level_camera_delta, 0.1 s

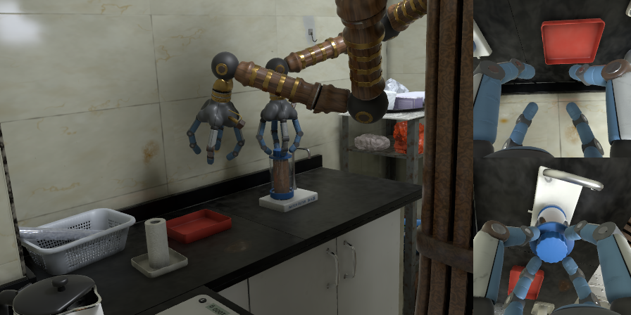R 137 336 1618, 0 100 0, 18 0 -98, 61, tips 0 -41 179, 41 0 179, 0 40 178, -40 0 179. L -90 292 1422, -20 95 26, -16 23 -96, 81, tips 0 50 178, 50 0 178, 0 -50 178, -50 0 178. Camera 551, -1 22 98, 100 6 0

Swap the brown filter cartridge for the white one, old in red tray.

R500501500500548500500t500500500i500500500m500500500r500500500 L500500500500500500501t500500500i500500500m500500500r500500500
